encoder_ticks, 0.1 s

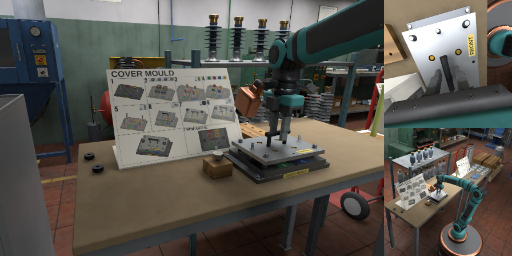R joints 25 -16 120 0 76 -100, 443 -178 91, 0 0 -100, -96 26 0, 32. Base. Camera 81 434 315, 75 -60 -30, -62 -78 1
2333,1863,3415,2050,2914,912,32,0,0,2048

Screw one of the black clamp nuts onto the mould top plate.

2333,1863,3412,2050,2917,913,32,0,0,2048
